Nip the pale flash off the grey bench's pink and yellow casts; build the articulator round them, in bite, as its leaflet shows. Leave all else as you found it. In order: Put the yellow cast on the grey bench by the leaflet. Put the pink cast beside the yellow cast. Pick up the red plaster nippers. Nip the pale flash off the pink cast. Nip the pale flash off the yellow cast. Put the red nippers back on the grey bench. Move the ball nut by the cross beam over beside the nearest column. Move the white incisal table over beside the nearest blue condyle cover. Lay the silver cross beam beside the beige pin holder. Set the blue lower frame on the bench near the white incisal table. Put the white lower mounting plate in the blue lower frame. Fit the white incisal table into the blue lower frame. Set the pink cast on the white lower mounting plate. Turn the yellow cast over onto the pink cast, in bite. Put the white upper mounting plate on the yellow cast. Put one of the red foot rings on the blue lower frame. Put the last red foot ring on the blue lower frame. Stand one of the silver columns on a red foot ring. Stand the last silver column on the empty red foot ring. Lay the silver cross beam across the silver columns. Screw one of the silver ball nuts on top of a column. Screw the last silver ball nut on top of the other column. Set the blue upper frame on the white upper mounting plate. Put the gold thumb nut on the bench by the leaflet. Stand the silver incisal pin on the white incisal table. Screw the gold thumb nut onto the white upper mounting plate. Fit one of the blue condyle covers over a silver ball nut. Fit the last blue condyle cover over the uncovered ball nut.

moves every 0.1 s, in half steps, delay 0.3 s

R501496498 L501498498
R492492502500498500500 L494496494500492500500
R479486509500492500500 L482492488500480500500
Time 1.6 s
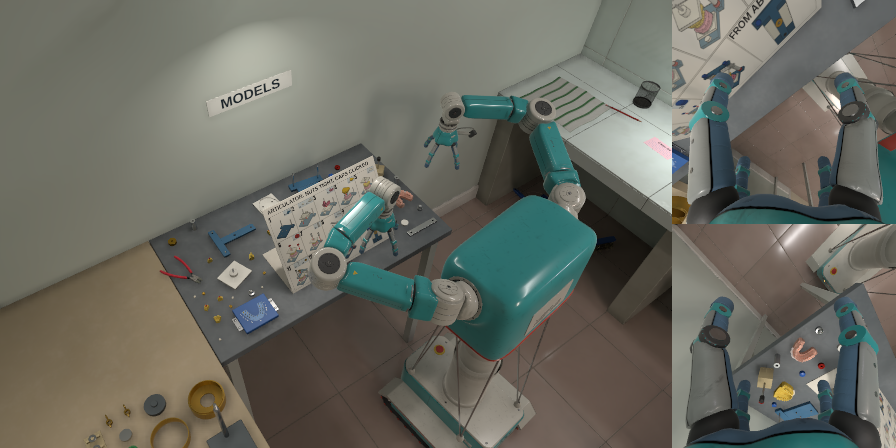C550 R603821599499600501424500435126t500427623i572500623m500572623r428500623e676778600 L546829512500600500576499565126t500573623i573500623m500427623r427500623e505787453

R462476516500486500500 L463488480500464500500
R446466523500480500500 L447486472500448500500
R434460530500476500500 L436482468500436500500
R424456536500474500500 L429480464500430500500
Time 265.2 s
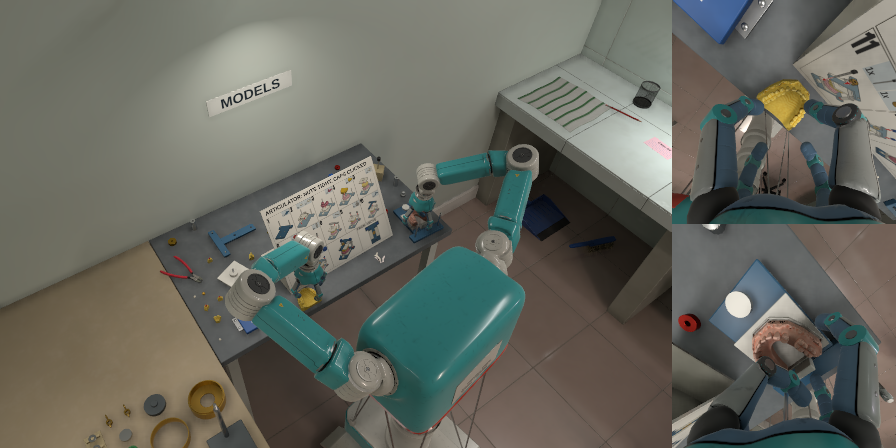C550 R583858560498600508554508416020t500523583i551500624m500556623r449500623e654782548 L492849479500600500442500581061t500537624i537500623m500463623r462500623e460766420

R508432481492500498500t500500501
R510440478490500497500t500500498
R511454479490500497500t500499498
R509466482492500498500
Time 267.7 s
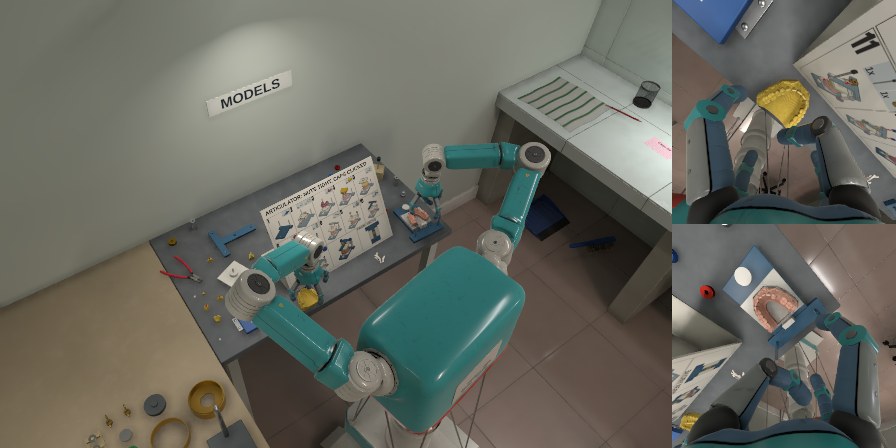C550 R586836553500600500554500416019t500524584i551500624m500556623r449500623e658776545 L492849479500600500442500581041t500498610i558500623m500444623r442500623e460766420

Lt500495499
Rt500500501 Lt500493495
Lt500492492
Rt500501502 Lt500492490
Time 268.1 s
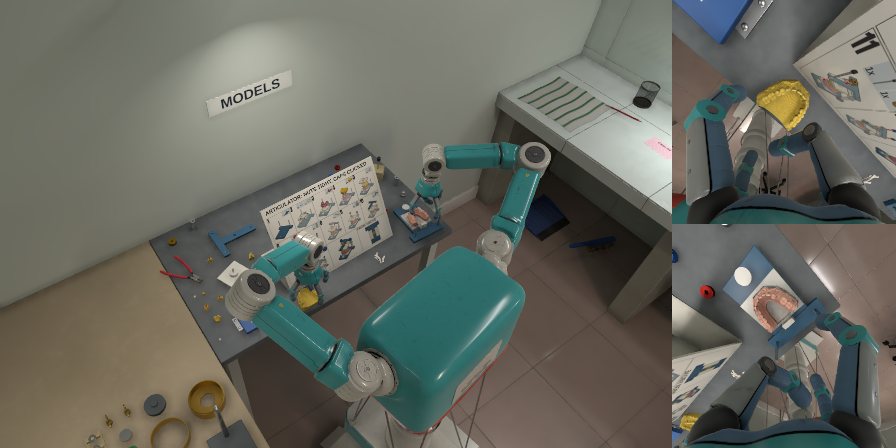C550 R586836553500600500554500416020t500523582i551500624m500556623r449500623e658776545 L492849479500600500442500581030t500487602i558500623m500444623r442500623e460766420

Lt500495489
Lt500498494
Rt500500498
Rt500499498 Lt500500498
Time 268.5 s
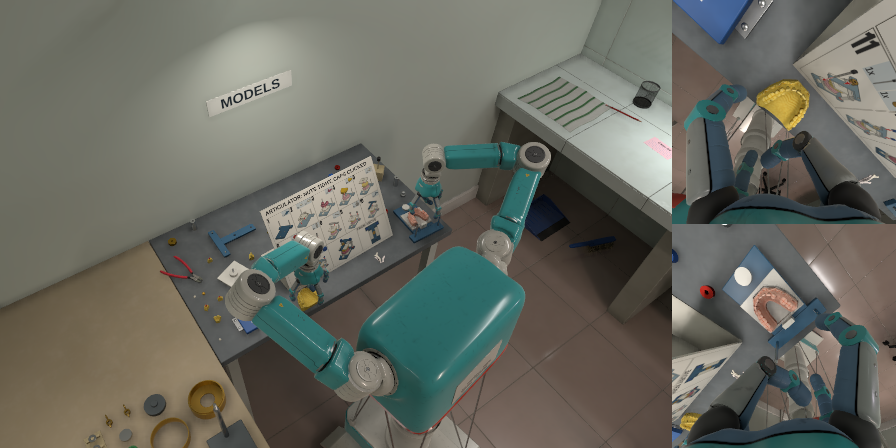C550 R586836553500600500554500416019t500523584i551500624m500556623r449500623e658776545 L492849479500600500442500581021t500478594i558500623m500444623r442500623e460766420

Lt500500498
Lt500500498
Lt500500497
Rt500500501 Lt500500497
hold
Rt500501501 L501506498t500499500
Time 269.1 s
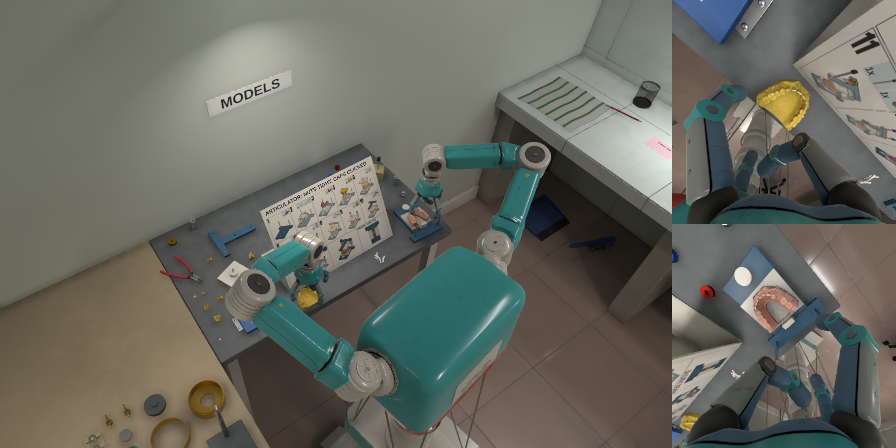C550 R586836553500600500554500416020t500523582i551500624m500556623r449500623e658776545 L492849479500600500442500581020t500477587i558500623m500444623r442500623e460766420

Rt500501502 L498520499500502500500t500500501
Rt500500501 L496534500t500500498
Rt500500499 L495544502t500501498
Rt500499498 L498544499t500501498
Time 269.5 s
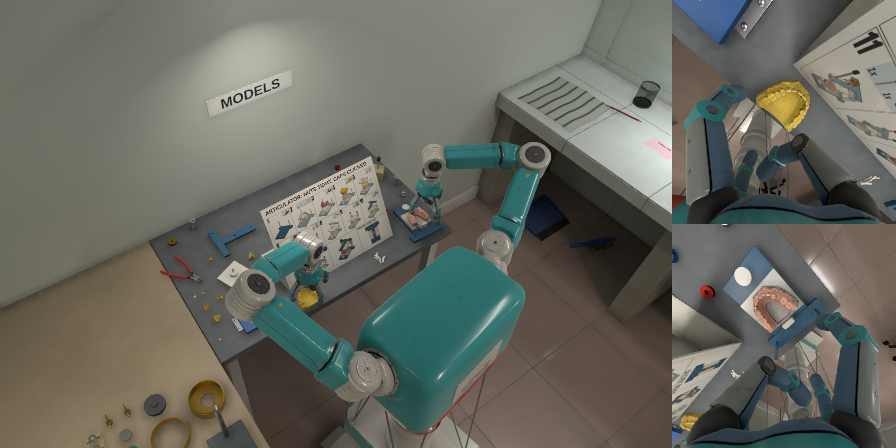C550 R586836553500600500554500416019t500523584i551500624m500556623r449500623e658776545 L492851478500600500442500582019t500476585i558500623m500444623r442500623e460766420

L500536500
L501524498
L501516498
L501508498t500499501
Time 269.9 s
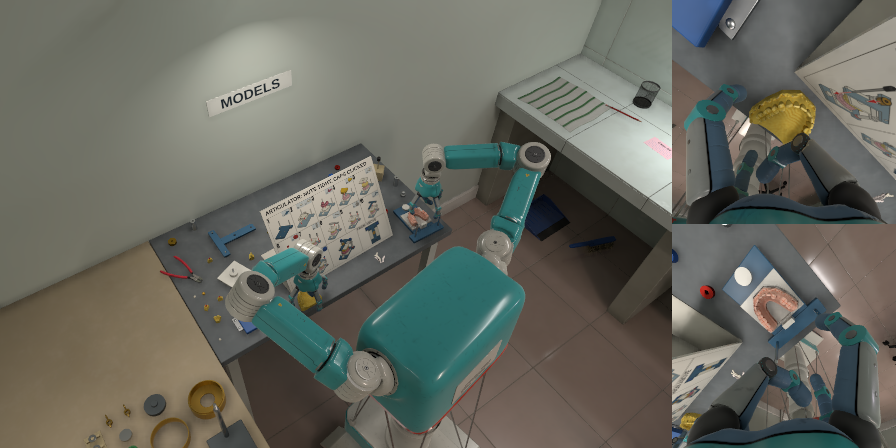C550 R586836553500600500554500416020t500523583i551500624m500556623r449500623e658776545 L491860479500600500443500582020t500477583i558500623m500444623r442500623e459772422

Rt500501501 L500502500
Lt500499502
Rt500501502 Lt500500501
Rt500500501 Lt500501499
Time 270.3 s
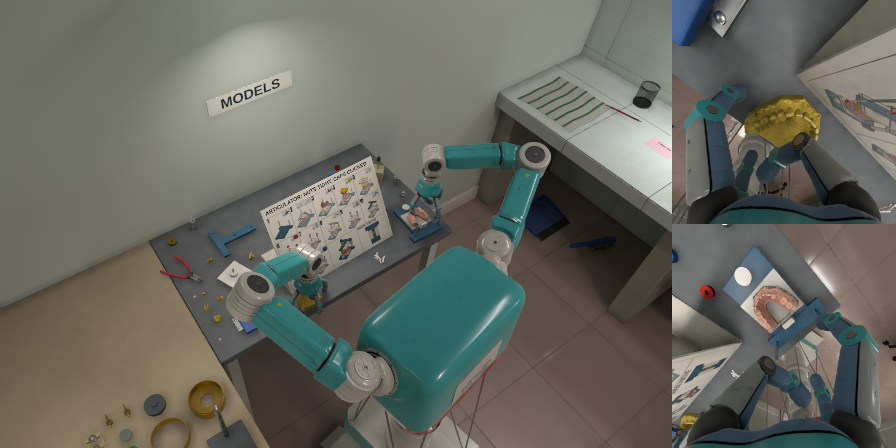C550 R586836553500600500554500416020t500522583i551500624m500556623r449500623e658776545 L491863479500600500443500582020t500477583i558500623m500444623r442500623e459774424

Rt500499499 Lt500501498i487500501r513500501
Rt500499498
Li487500500r513500500
Li487500500r512500500
Lt500500501i488500500r511500500
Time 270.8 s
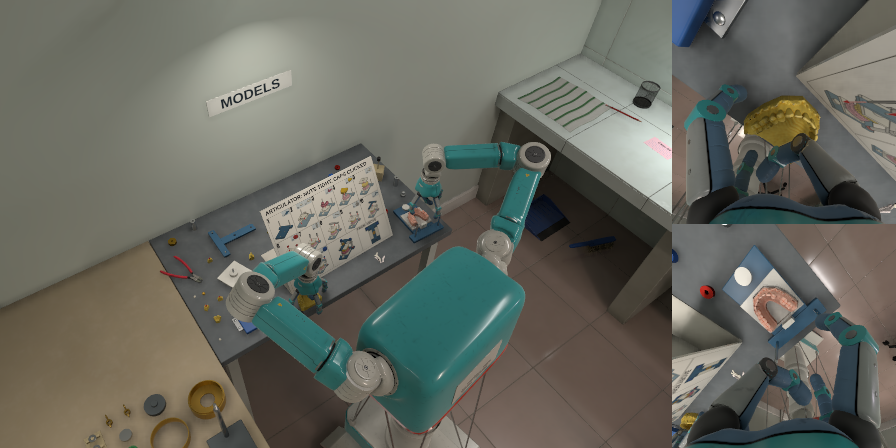C550 R586836553500600500554500416019t500523584i551500624m500556623r449500623e658776545 L491864479500600500443500582020t500477583i556500623m500444623r444500623e459774424

Li490500500r510500500
Rt500501501 Li489500499r511500499
Lt500499501i488500498r512500498
Rt500501502
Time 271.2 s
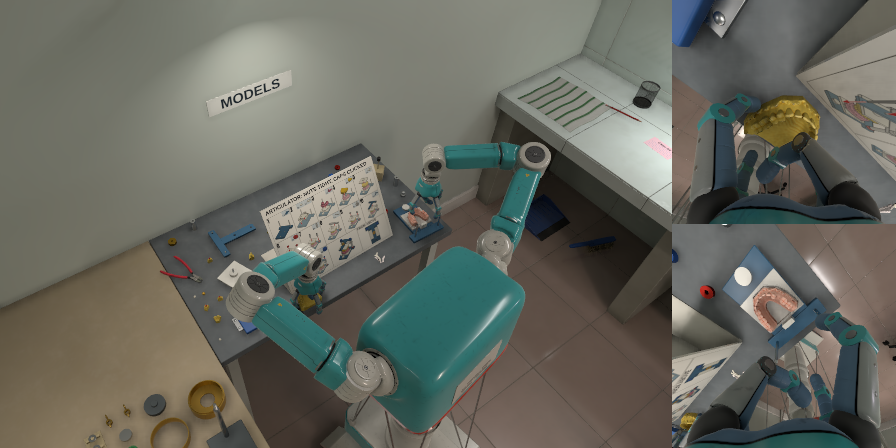C550 R586836553500600500554500416020t500522582i551500624m500556623r449500623e658776545 L491863479500600500443500582020t500477583i541500624m500444623r459500624e459774424

Rt500500501 Lt500499501
Rt500499499 Lt500500501
Rt500499498
hold
R496492495498502504500t500481524i486500499m500481500r514500499 L501488498
R487484491494506511500t500452539i494500500m500490500r506500500 L503472499
R475474482487510520500t500432536i505500500m500501500r495500500 L508450507e510468494
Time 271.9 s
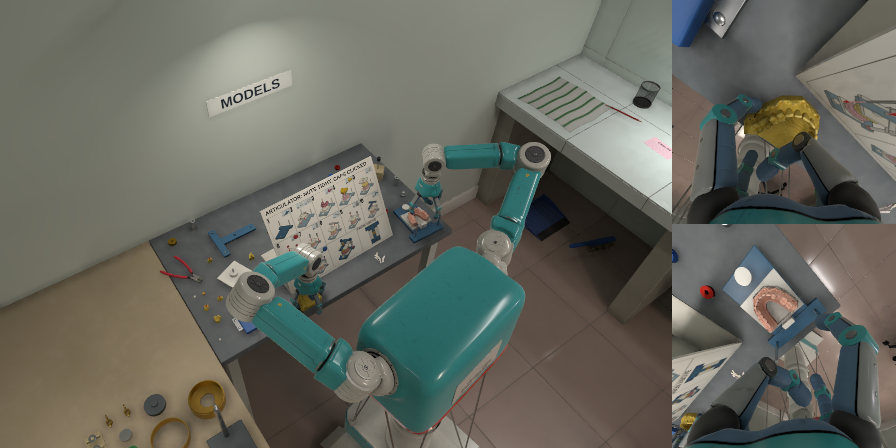C550 R586836553500600500554500416020t500523583i551500624m500556623r449500623e658776545 L491863479500600500443500582019t500476585i540500624m500444623r460500624e459774424

R465462477481516526500t500442518m500509500 L517430516
R456454472476520532500t500467504 L520424522507502492500
R447450467469522536500t500486499e509490491 L520434522513502480500
R442446464467522537500r498500500 L517442518518500471500
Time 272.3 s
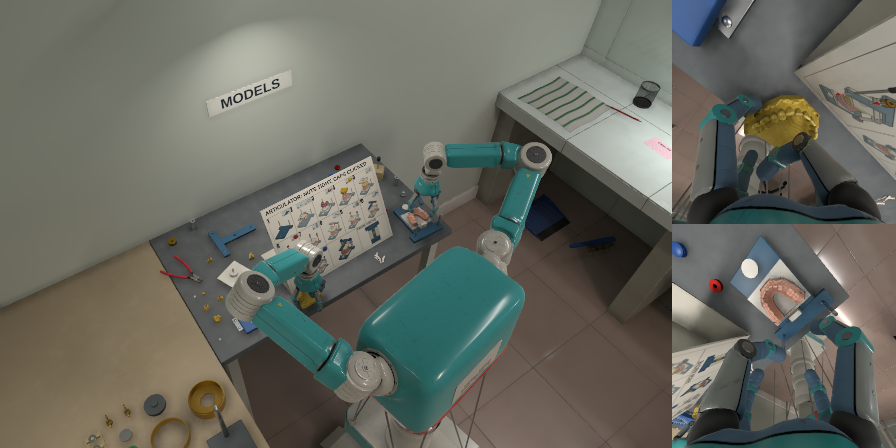C550 R583833551493600495551499414052t500481620i546500624m500546623r454500623e659776544 L492858479500600500443500582019t500477585i540500624m500444623r460500624e460771423

R442444464465522536500t500497499 L517444518522500468500
R444448465462522536500 L518446521522500468500
R442448464460520535500 L520446522521500470500
R442446464460518533500 L518446521521500470500
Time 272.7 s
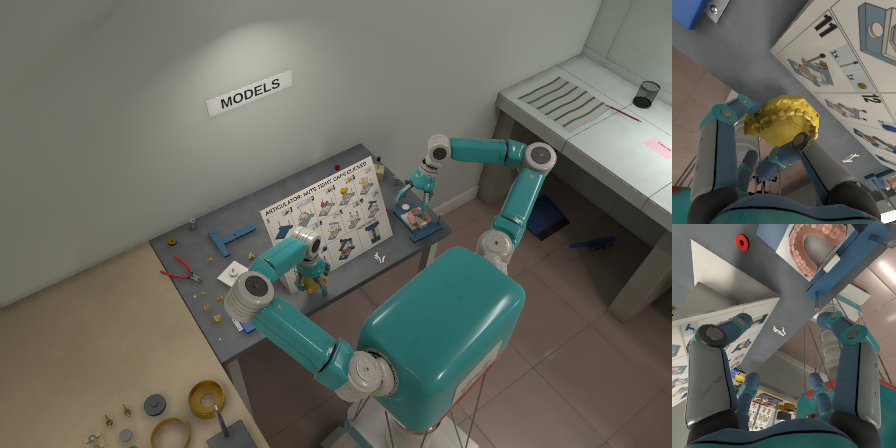C550 R571823544466591477538491408093t500447624i553500624m500554623r447500623e661775542 L496844484513599508443501582020t500477585i540500624m500444623r460500624e459767418

R443446462458516532500 L518446521522502468500
R443448462456516531500 L518448521522502468500
R442450464456514531500 L520448522521500470500
R446452466459510530500e482524517 L519450519520500472500
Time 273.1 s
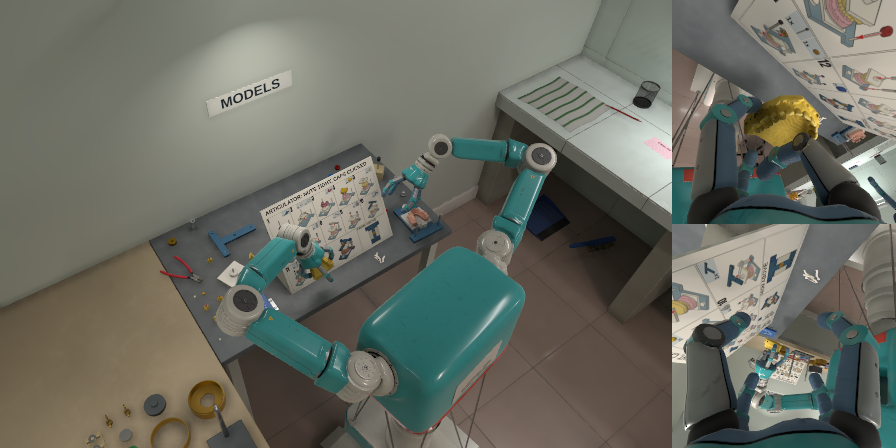C550 R557811536440570460528472408094t500446623i553500624m500554623r446500624e661775543 L501832490535591523444501583019t500477585i540500624m500444623r460500624e454771411

R451458469463506526500e480548525 L516456517516500475500
R456462472466506520500e475568530 L514462517515500476500
R460464474466504520500e471570528 L517460518518500475500
R461462472466504520500e466570525 L519454519520500472500
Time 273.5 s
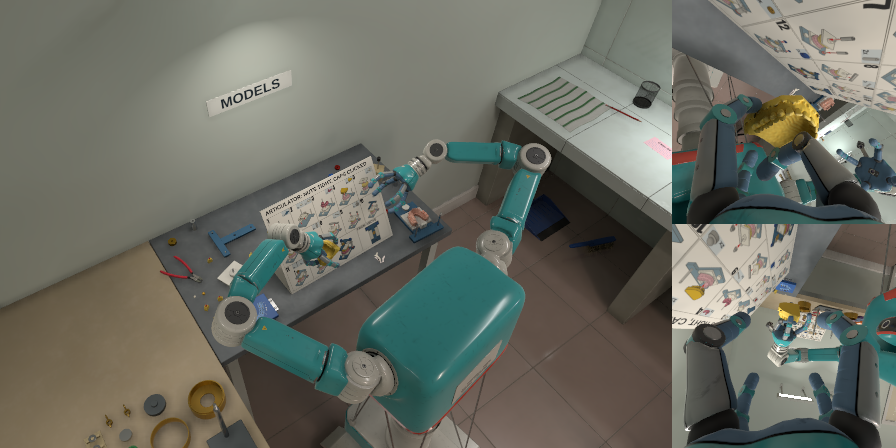C550 R544800528423539449528449418094t500446623i553500624m500554623r446500624e658779545 L505821495554576536444501583019t500477585i540500624m500444623r460500624e451776407

R465466477473502517500e468562521 L521448520521500470500
R475476484479502514500e472552514 L522448523521500470500e496520503
R485484490485500510500e479538509 L523448524521500470500e494544511
R493490492493500505500e484526505 L524450522522502468500e493558517
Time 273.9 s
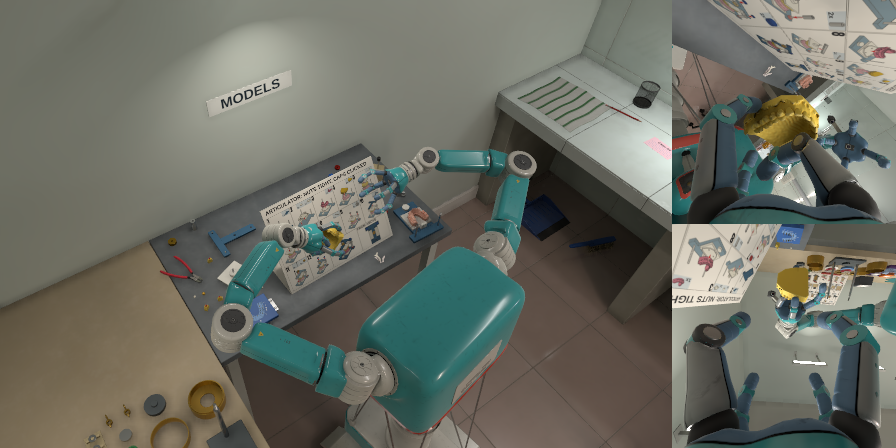C550 R535791522417513445534435433094t500446623i553500624m500554623r446500624e651793552 L509812499568559545444501583019t500477585i540500624m500444623r460500624e449782406

R496494495496500503500 L520450522522500468500e499556518
L522450523521500470500e502550517
L523454521520500472500
R502496496 L520458518518500475500
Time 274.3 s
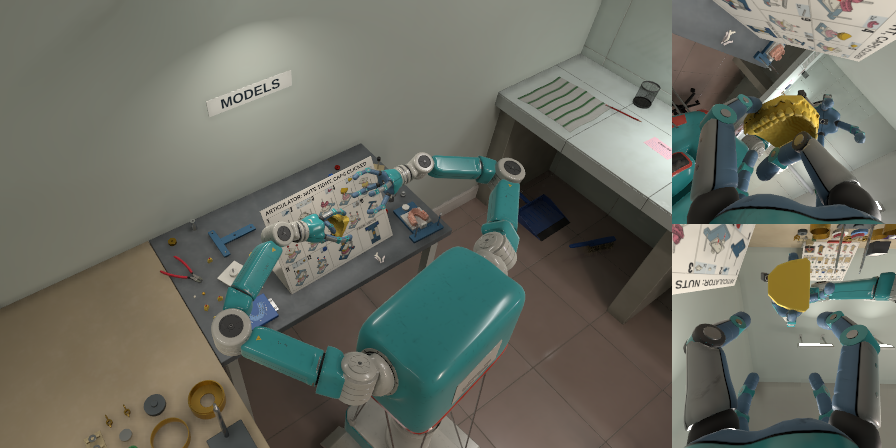C550 R530787520417501445539430440094t500446623i553500624m500554623r446500624e646802554 L514801505579534551445501584019t500477585i540500624m500444623r460500624e448791409

L514470512512500482500
L510476510509500487500
L508484507507500490500
L505488503
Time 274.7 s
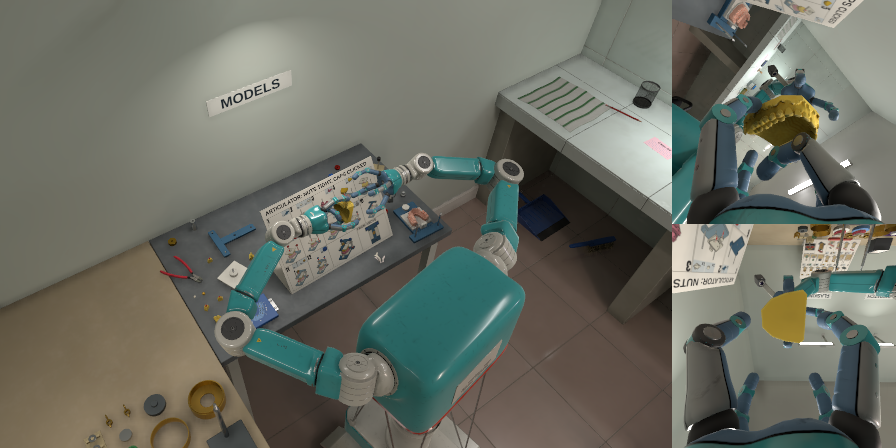C550 R530787520417500445539429441094t500446623i553500624m500554623r446500624e646802554 L518791510583510555445501584020t500477585i540500624m500444623r460500624e449801414

L504494500501500498500
L504496497501500498500
hold
L501498498
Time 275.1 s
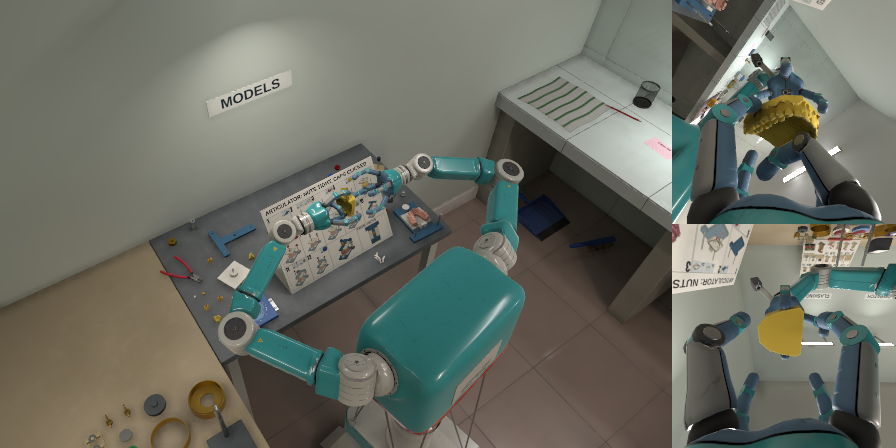C550 R530787520417500445539429441094t500446623i553500624m500554623r446500624e646802554 L519787511584501555445500584019t500477585i540500624m500444623r460500624e450805416

hold
hold
R493498496
R484498491
R477498488500498500500e473516508
